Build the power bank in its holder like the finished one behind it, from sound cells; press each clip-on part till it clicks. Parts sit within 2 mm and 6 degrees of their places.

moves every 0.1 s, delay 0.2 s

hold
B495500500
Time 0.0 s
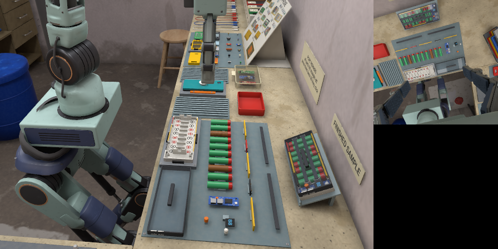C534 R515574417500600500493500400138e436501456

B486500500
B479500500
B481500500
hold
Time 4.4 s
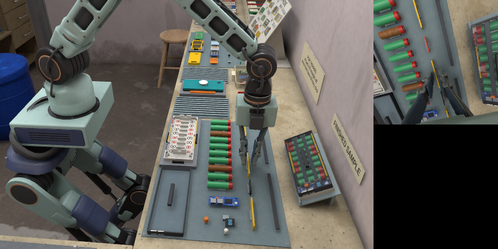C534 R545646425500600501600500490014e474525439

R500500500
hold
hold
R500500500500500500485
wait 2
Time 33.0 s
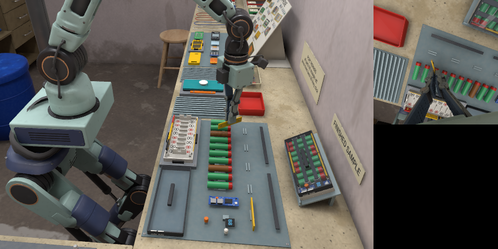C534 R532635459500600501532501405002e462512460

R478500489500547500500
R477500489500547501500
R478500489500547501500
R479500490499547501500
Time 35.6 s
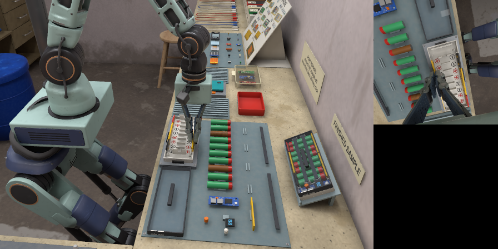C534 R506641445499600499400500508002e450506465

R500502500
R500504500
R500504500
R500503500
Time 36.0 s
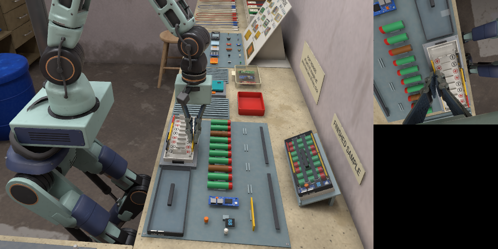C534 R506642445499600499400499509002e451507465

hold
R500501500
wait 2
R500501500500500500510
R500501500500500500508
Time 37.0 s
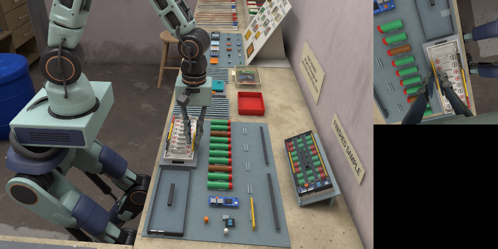C534 R506643445499600499400499508014e452507465

R501486499500499500500
R501481498500496500500
R504481493500490500500
R507484488500483500500
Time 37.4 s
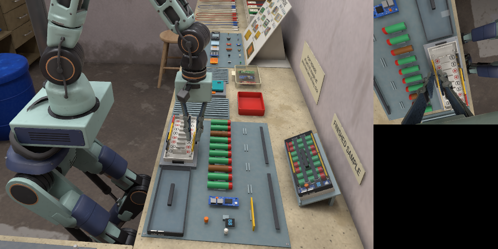C534 R507636444500600499400500504014e447505464

R510491482500474500500
R513496475500465500500
R515499470501458501500
R517500468501454501500
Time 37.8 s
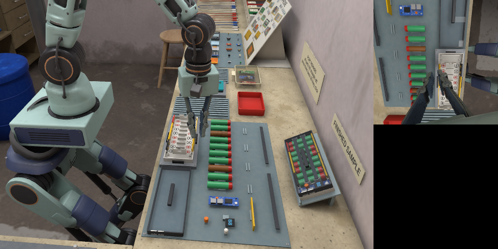C534 R512632435500600499408500460014e448506461

R518501467500452500500
R518501466500451500500
R518500466500452500500e516510482
R518500467500452499500e515511481
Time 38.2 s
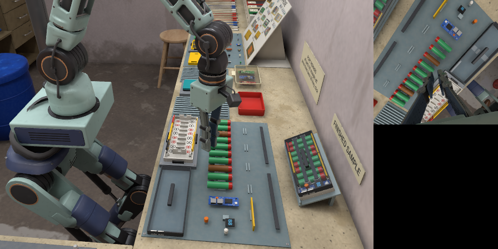C534 R520632421499600500458500409014e457510453

R518500466500451499500
R518500466500450500500
R518500466500451500500
R517500467500452499500
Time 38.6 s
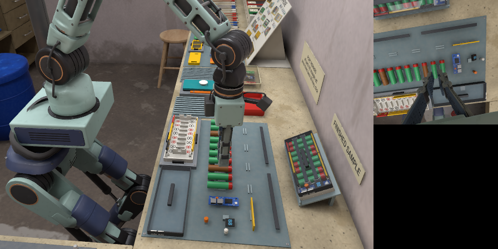C534 R527632408499600501522501402014e463515443

R517502466500452499500
R518506467500452499500
R517511470500456499500
R513515474500462499500
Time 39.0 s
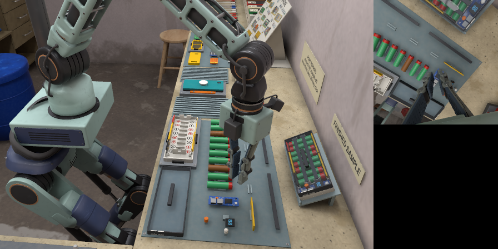C534 R536633393499600501582501443014e468523430

R511516479500470499500
R508515486500479500500
R504512492500487500500
R502508496499494499500
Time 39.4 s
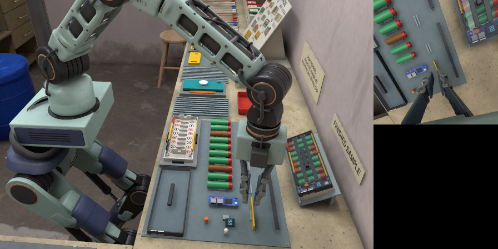C534 R541640384499600502599501486014e472532421

hold
R500501500
R500500500500500500500
hold
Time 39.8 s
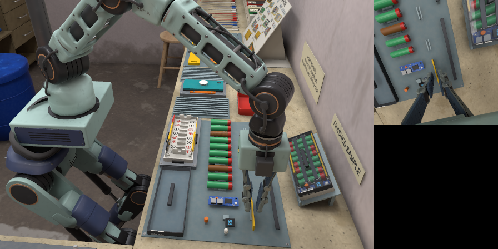C534 R541642383500600501600500491014e472533420

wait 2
R500504500
R501507500
R501509500
R501507500
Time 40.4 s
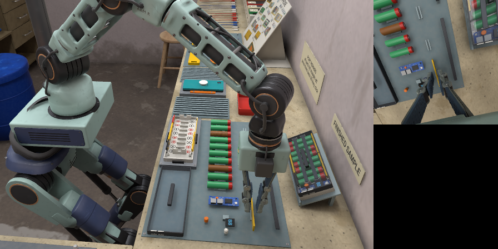C534 R541644383500600501600500491014e473534419

R500505500
hold
hold
R500500500
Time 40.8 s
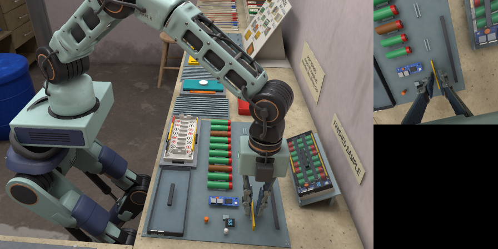C534 R542646383500600501600500491014e473535419

hold
hold
R500500500500500500486
hold
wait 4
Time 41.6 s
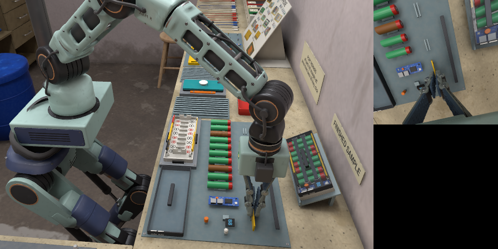C534 R542646383500600501600500491002e473535419

R500497500
R500492500
R500486501
R499480501500501500500
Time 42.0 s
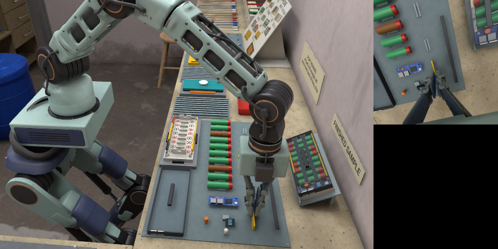C534 R542644383500600501600500491002e473534419

R498479504500505500500
R496483510500510500500
R494489518500518500500
R491495526500527501500
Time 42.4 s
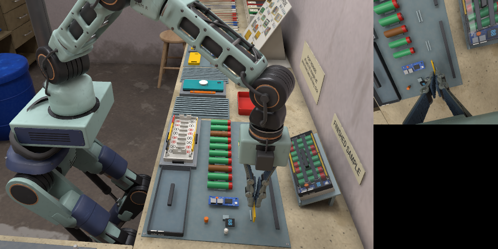C534 R541637384500600501599500486002e470529422

R487499534500536501500
R485500540500543501500
R483499544500546500500
R483500546500548500500
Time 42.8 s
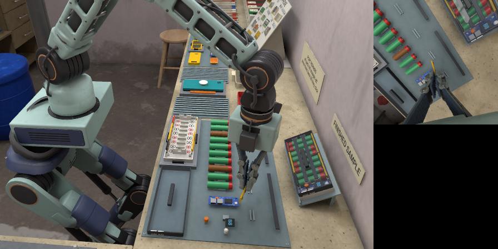C534 R536635396500600500583500444002e467521433

R483500546500549500500
R483500546501549501500
R482500546501550501500
R483500545500549501500
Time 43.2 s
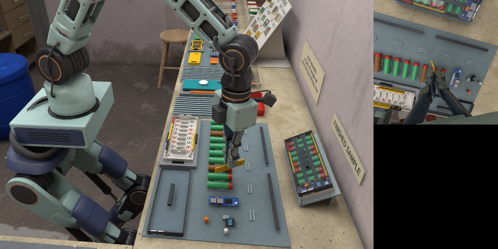C534 R528635417501600500523500403002e462513448

R483500546500549500500
R483500547500549500500
R483500545501549500500
R483500545501549500500
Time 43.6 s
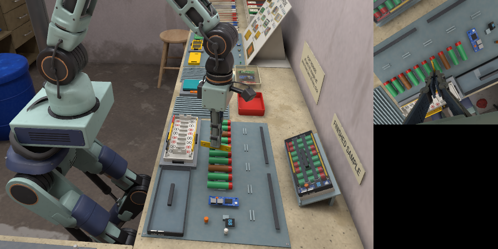C534 R520635437501600499451500413002e455508460

R483499545501548500500
R484500542500545500500
R487501534500537500500
R490503527501530501500
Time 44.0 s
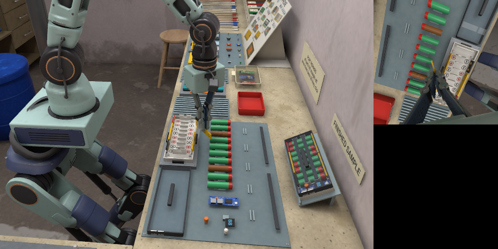C534 R512635456501600499406501467002e447505468

R493505519501521500500
R496507510501512500500
R499505504501505500500
R500504501
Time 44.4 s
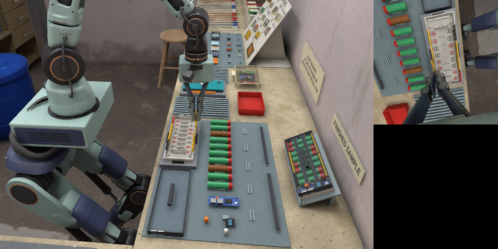C534 R508637467501600499400501506002e445505471

hold
hold
R500500500
hold
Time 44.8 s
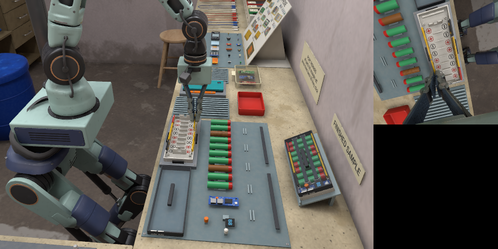C534 R508638467500600500400500508002e446505471

hold
R500502500500500501500
R501504500500500502500
R502506500
R501506500
R500504500
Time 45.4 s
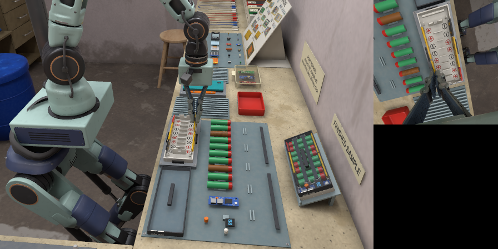C534 R508640467498600500400498509002e449506472

R500502500
hold
hold
R500502500
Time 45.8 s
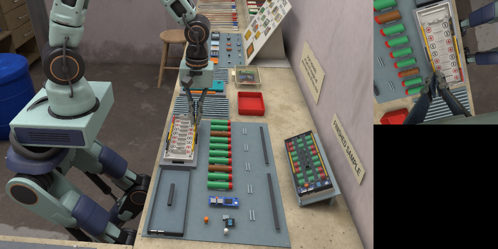C534 R508641467499600500400499509002e449507472

R500504500
R500504500
R500503500
R500502500
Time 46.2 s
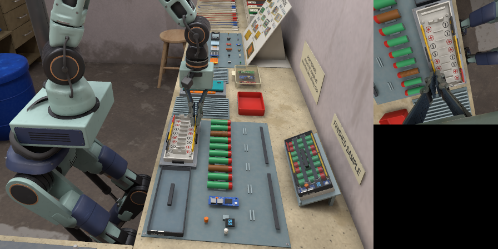C534 R508642467499600500400499508002e450507472

hold
hold
R500501500500501500510
R500501500500500500509
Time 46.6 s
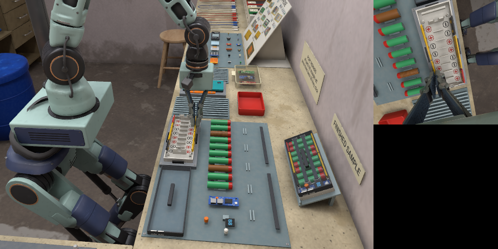C534 R508642467499600500400499509002e451507472

hold
R500500500500500500500
hold
R500497500
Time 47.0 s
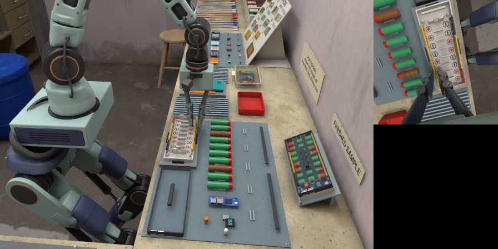C534 R508643467499600500400499509015e451507472

R500494500
R501491501
R503489501
R507490503
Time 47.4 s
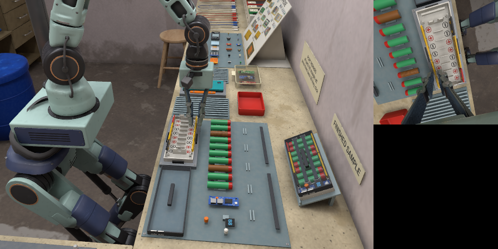C534 R509640468499600500400499509015e449506472

R513494506
R521498509
R527501511500500499500
R529503513
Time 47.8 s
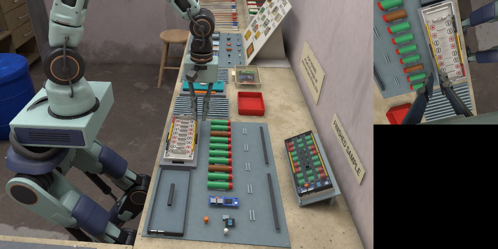C534 R514637470499600500400499509015e451507473

R529506513
R525508510499500499500
R518508507
R510506505
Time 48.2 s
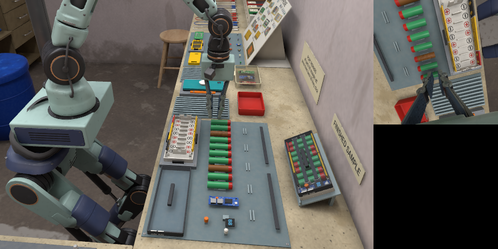C534 R527640476499600499400500509015e460512478

R505504502
hold
R500500500
hold
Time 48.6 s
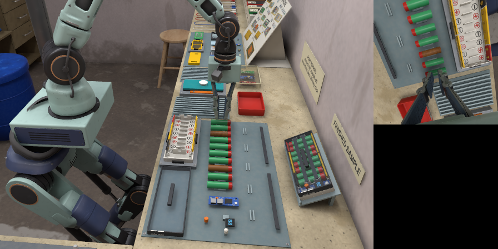C534 R529642477500600499400500509015e463514479

hold
R500500500500500500540
R500500500500500500540
R500500500500500500540
R500500500500500500540
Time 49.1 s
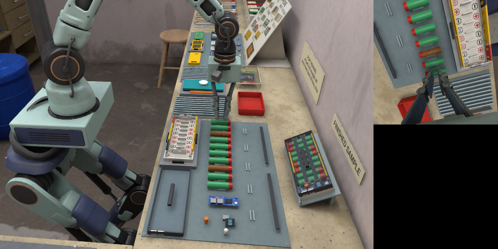C534 R529642477500600499400500509019e463514479

R500500500500500500539
hold
hold
hold
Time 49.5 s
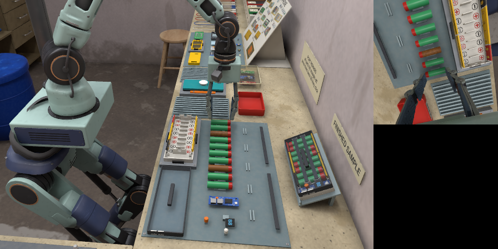C534 R529642477500600499400500509075e463514479

R500501500
R500504500
R500507500
R500508500
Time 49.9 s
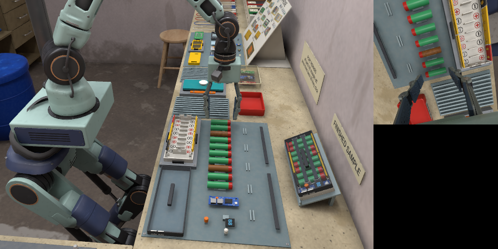C534 R529643477500600499400500509075e463514479

R500507500
R500504500
hold
hold
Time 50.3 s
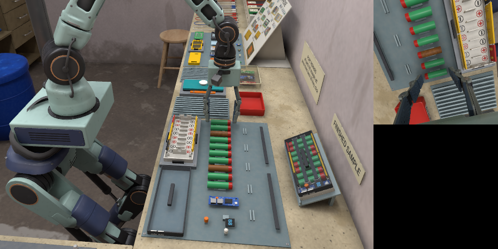C534 R529645477500600499400500509075e465516479

R500500500
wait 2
R500500500501500500460
R500500500501500500460
R500500500500500500460
hold
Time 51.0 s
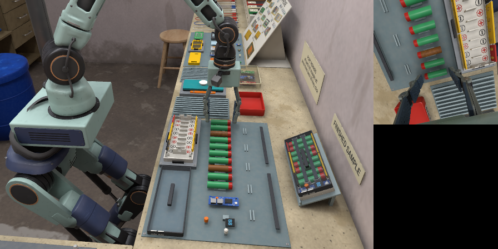C534 R529645477500600500400500509075e465515479

hold
hold
R500500500500500500460
R500500500500500500490
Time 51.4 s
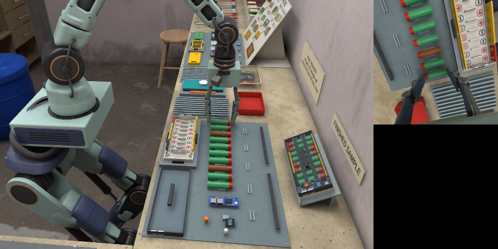C534 R529645477500600499400500509064e465516479

R500499500500500500490
R500495500500500500490
R500489500
R500483500
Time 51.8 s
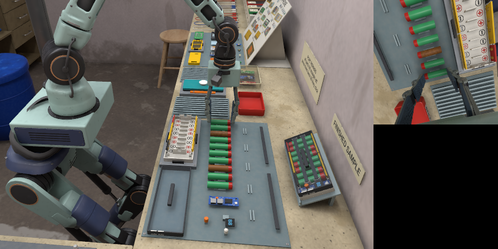C534 R529644477500600499400500509063e464515479

R499479500500498500500
R498481500500493500500
R496485500500487500500
R493492500500479501500
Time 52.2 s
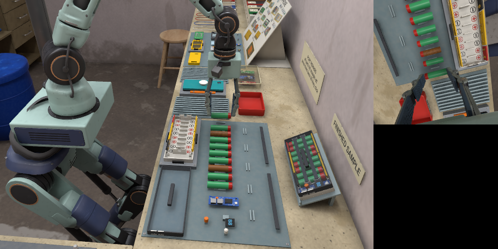C534 R529636477501600500400501501063e460512477

R490498500500471501500
R488500500500463500500
R486500500500458500500
R486499500500456501500
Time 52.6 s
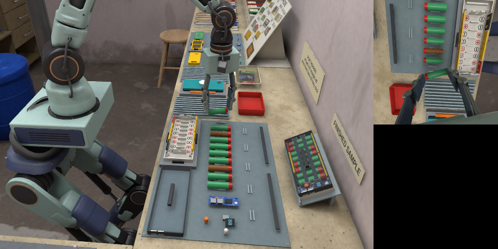C534 R525634477500600500408500462063e456510474

R485500500500454501500
R485500500501454501500
R485500500501454501500
R485500500500453500500
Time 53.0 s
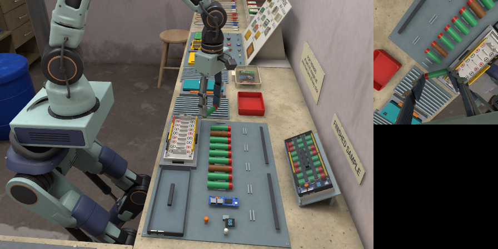C534 R518634477500600500453500412063e452507469

R484500500500453500500
R485500500501453500500
R486500500501454501500
R485500501500453500500
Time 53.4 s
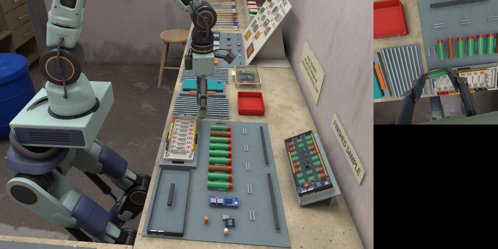C534 R511634477500600501532501405063e447505466

R485500501500454500500
R485500500500454500500
R486500500501456500500
R488501500501462500500
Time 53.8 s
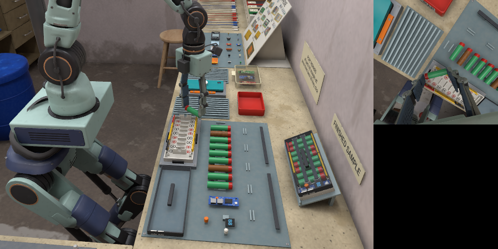C534 R505634477500600501581500441063e442504464

R491502500500470500500
R493504500500479500500
R496504500500487500500
R498503500500493500500
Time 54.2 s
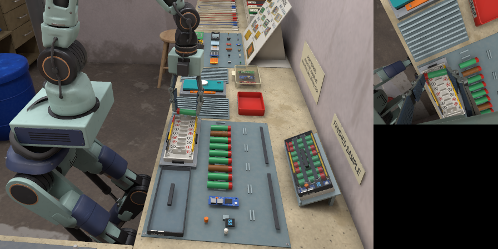C534 R501635477500600501599500484063e440503463

R499501500500497500500
R499500500
hold
hold
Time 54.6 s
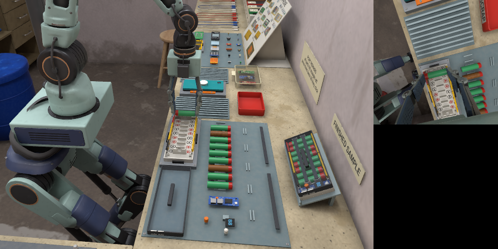C534 R500636477500600501600500491063e440503463

R500501500
R500505500
R500508500
R500509499
R500508499
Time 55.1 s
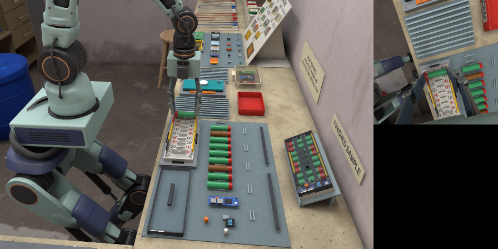C534 R500638477500600501600500491063e442503463

R501506500
R500504500
R500502500
hold
